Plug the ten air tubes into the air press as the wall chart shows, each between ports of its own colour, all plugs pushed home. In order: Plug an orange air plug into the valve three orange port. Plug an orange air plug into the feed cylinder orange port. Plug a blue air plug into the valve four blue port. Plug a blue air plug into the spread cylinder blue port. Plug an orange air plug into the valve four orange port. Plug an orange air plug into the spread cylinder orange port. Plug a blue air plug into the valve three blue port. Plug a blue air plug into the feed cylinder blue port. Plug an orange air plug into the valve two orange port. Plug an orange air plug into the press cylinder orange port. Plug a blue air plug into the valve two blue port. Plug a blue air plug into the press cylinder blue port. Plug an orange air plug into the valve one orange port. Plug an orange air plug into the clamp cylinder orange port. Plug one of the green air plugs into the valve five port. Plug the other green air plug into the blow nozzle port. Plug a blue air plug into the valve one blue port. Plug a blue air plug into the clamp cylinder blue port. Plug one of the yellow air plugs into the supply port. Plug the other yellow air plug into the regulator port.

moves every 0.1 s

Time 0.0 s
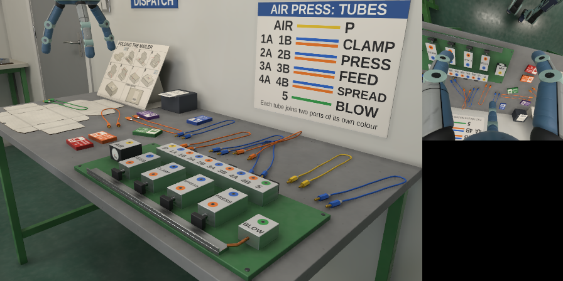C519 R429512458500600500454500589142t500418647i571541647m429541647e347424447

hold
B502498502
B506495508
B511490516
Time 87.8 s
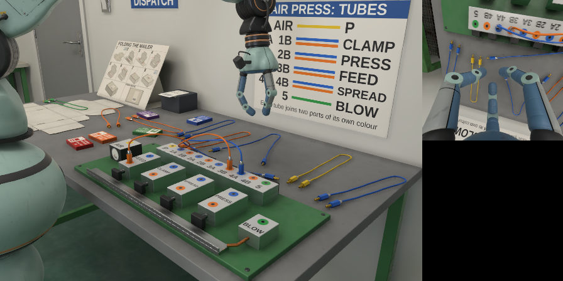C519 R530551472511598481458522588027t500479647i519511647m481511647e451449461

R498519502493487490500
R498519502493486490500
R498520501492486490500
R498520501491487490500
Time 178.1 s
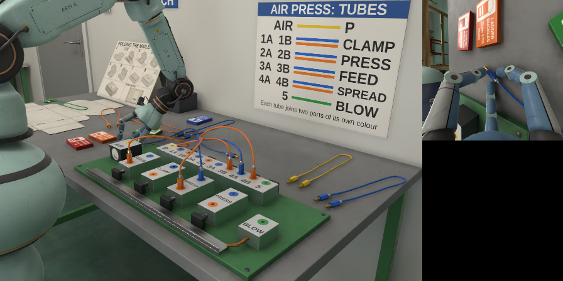C519 R431592530430570491570571509023t500479646i517506645m482506645e444476500

Ri486497495m514497495
Ri487497495m513497495
Ri493500497m506501497
Ri495503499m504503499
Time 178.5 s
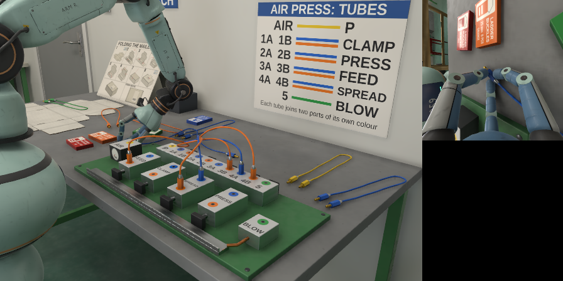C519 R430593530429570491570571509012t500483646i512503644m487503644e444476500

Ri496503500m504504500
Rm503504501
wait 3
R499496499
R499489499
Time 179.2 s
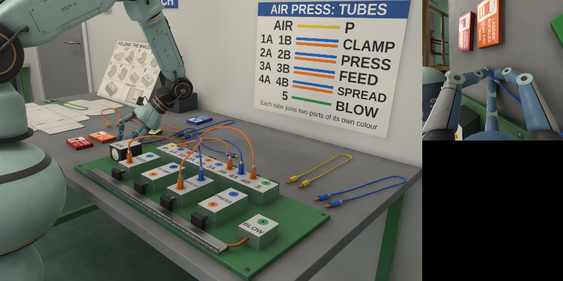C519 R430592530429570491570571509013t500483646i511506645m487506646e443475500

R500481500i494500498m505500498
R501478501i494498497m506499498
R500486500i492498497m507498498
Ri491498496m508499498
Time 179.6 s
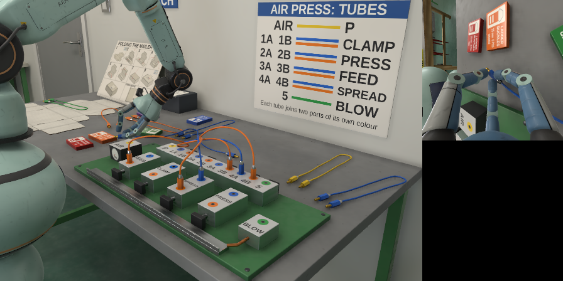C519 R430585530429570491570571509012t500483646i510506645m489506646e442470498

Ri489497495m509498497
Rm510498497
Ri490494495m509495497
Ri486492491m514492491
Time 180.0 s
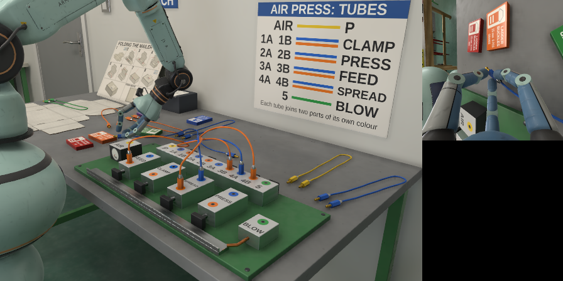C519 R430585530429570491570571509010t500483646i510503645m490504646e442470498

Ri485493490
Ri485496491m513497492
Ri485499491m513500493
Ri485500492m513501494
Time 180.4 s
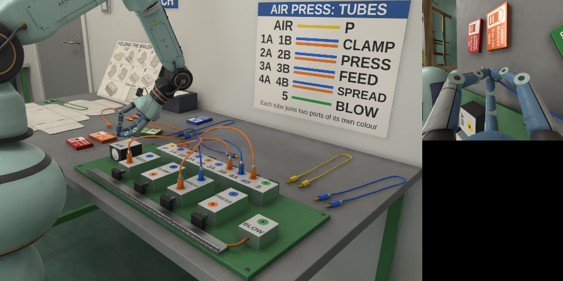C519 R430585530429570491570571509009t500483646i510500644m490501645e442470498

hold
hold
hold
hold
R500488500502500498500
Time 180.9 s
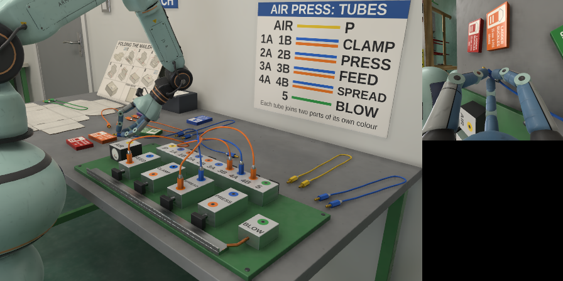C519 R430584530430570491570571509009t500483646i510501644m490502645e442470498

R500475499504502496500
R499465499507504492500
R499462499509506489500
R500462497509506487500
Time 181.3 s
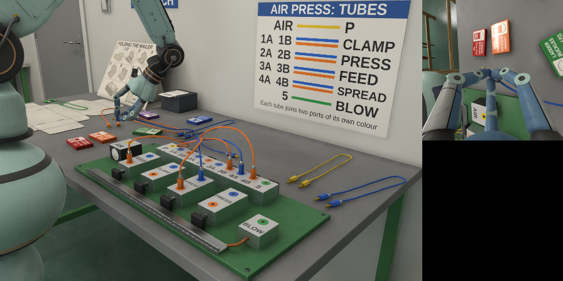C519 R430569530440580504580559512009t500483646i510501644m490502645e435453490

R503465496509507487500
R507469492509508487500
R512475487507510487500
R517481483506511488500
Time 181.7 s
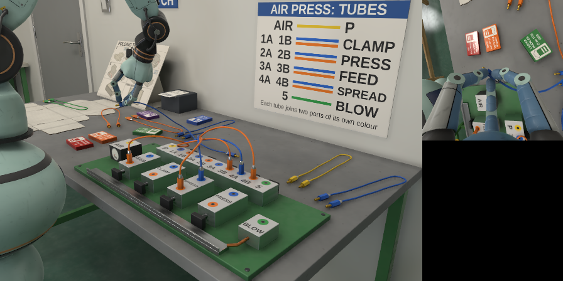C519 R435557526459589522591541506009t500483646i510501644m490502645e423435475

R519486482505512488500
R520490481504512488500
R520492480503512487500
R521494480502512486500
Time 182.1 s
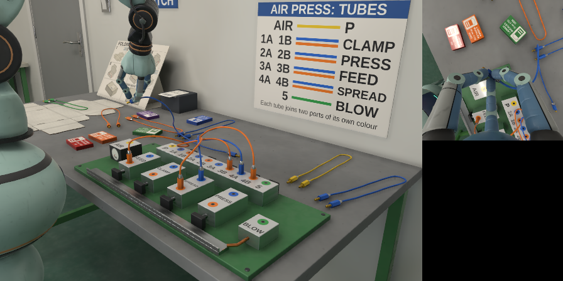C519 R444553518482592533597523490009t500483646i510501644m490502645e416427463

R522496479501511486500
R522497479500511486500
R523498479500512486500
R523499478499511486500
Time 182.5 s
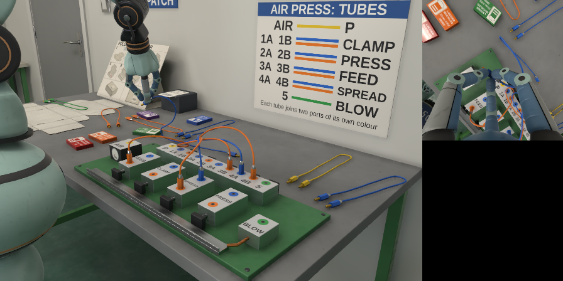C519 R455551508507593535596503473009t500483646i510501644m490502645e410423456

R524500478497511485500
R525501478496511485500
R525501478496511486500
R526501478495510485500
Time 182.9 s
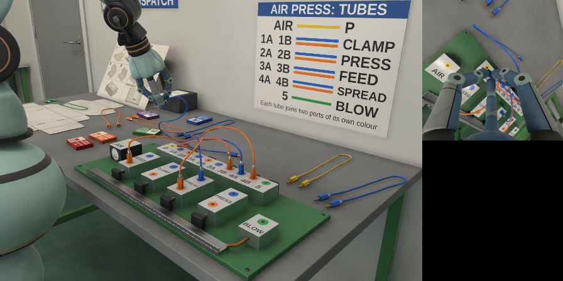C519 R467551498532591527589481458009t500483646i510501644m490502645e407422454

R526502477494510485500
R526502476492510486500
R526501476491510487500
R527501476490510487500
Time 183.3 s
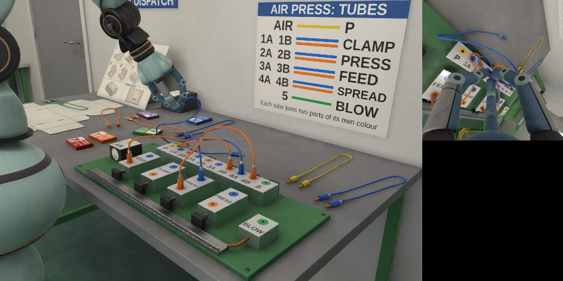C519 R479551487553584511576459449009t500483646i510501644m490502645e410423455

R527502477490510487500
R527501478490510488500
R528501477489510488500
R528501476488510489500
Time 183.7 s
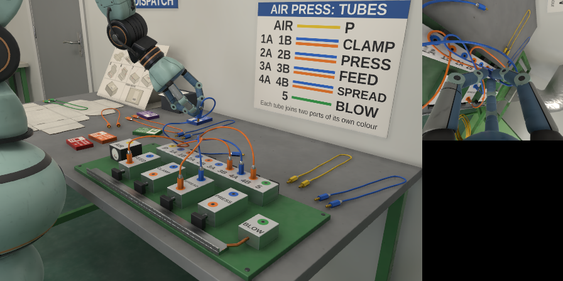C519 R492551475567573489559439447009t500483646i510501644m490502645e417427461

R527503477488510490500
R524513479487509491500
R520524483485507494500
R513533490486505497500
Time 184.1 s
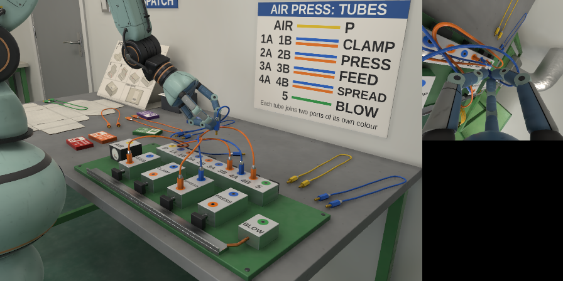C519 R502558466571562467545423455009t500483646i510501644m490502645e430436469

R506536496488503499500
R502532500492501501500
R500526500496500503500
R500515500
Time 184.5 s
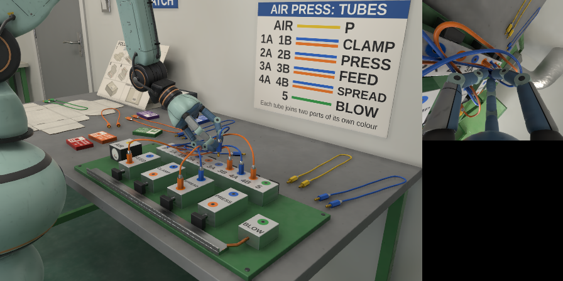C519 R503571465569559459546420462009t500483646i510501644m490502645e441449479

hold
hold
hold
R499505504
R499509506
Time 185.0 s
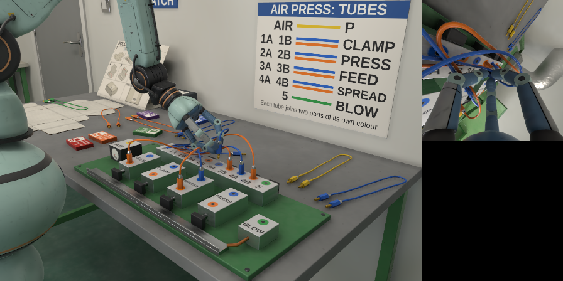C519 R502572466569560460546420462009t500483646i510501644m490502645e441450480

R499508505
R500506502
R501505500
R500505500
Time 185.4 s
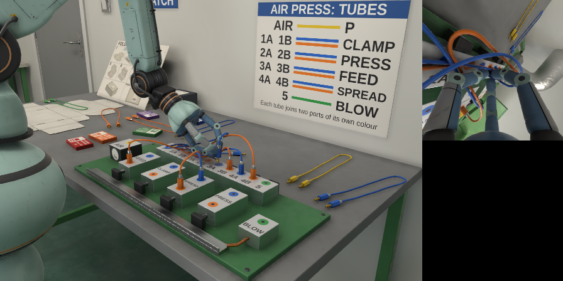C519 R502575467569560459547420462009t500483646i510501644m490502645e443453482

R500505500
R500504500
R500502500502500504500
R500502500505500509500
